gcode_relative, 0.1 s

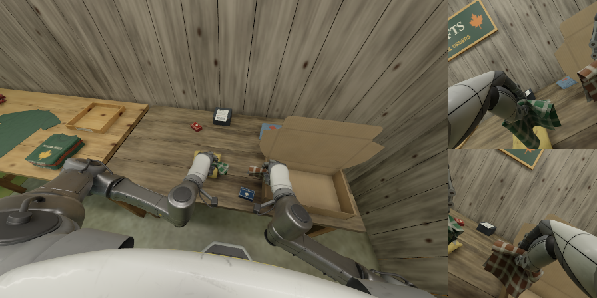R 455 -111 202, 57 13 -81, 82 -1 57, 2, tips 17 41 134, 25 59 136, 6 58 135, -12 56 132. L 457 105 203, 57 -14 -81, -82 1 -57, 0, tips 18 -45 133, 25 -60 136, 7 -59 134, -11 -55 132. Base. Head 9 52. Camera 128 11 731, 61 9 -78, 15 -99 0

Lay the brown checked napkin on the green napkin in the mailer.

T1 G91 G1 X0.0 Y-0.6 Z-0.1 A0.0 B0.0 C0.0 S0.0
T2 G91 G1 X0.0 Y-0.6 Z0.1
M100 (base) 3.2 -26.4 0.0
